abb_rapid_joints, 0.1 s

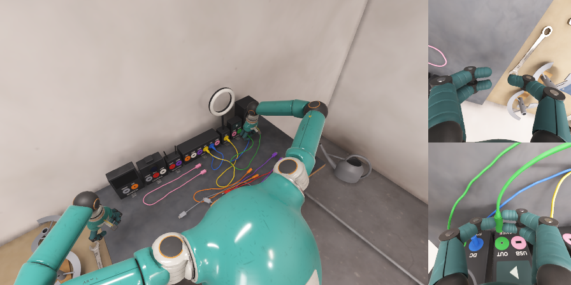R joints 95 92 -89 98 95 -64 -61, 510 -428 54, 13 -1 -99, 2 100 0, 6, tips 0 -13 128, 12 10 130, -12 10 130. L joints 104 112 -83 129 97 -77 -25, 378 395 146, 11 6 -99, -42 91 1, 24, tips 0 21 130, 12 -20 131, -12 -20 131. Torso joints 426. Base. Camera -185 217 994, 60 -35 -72, -56 -83 -6
T_ROB_R: MoveAbsJ [94.9,91.7,-88.5,97.8,95.0,-63.6,-61.4], vmax, fine, tool0;
T_ROB_R: g_MoveTo 5.9;
T_ROB_R: Set_thumb [0.0,-13.1,128.3];
T_ROB_R: Set_index [11.5,9.8,130.4];
T_ROB_R: Set_middle [-11.5,10.1,129.9];
T_ROB_L: MoveAbsJ [103.6,112.3,-83.4,129.0,96.6,-77.0,-25.4], vmax, fine, tool0;
T_ROB_L: g_MoveTo 24.0;
T_ROB_L: Set_thumb [0.0,21.2,129.8];
T_ROB_L: Set_index [11.5,-19.8,130.7];
T_ROB_L: Set_middle [-11.5,-19.8,130.7];
Set_torso [426.2];
Set_base [0.0,0.0,0.0];

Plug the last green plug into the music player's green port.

T_ROB_R: MoveAbsJ [94.6,90.7,-88.4,96.3,95.2,-63.4,-63.0], vmax, fine, tool0;
T_ROB_R: g_MoveTo 0.0;
T_ROB_R: Set_thumb [0.0,4.7,116.0];
T_ROB_R: Set_index [11.5,-6.3,121.0];
T_ROB_R: Set_middle [-11.5,-4.6,120.4];
T_ROB_L: g_MoveTo 24.6;
T_ROB_L: Set_thumb [0.0,21.2,129.9];
T_ROB_L: Set_index [11.5,-20.1,130.8];
T_ROB_L: Set_middle [-11.5,-20.1,130.8];
Set_base [-0.1,0.0,0.0];
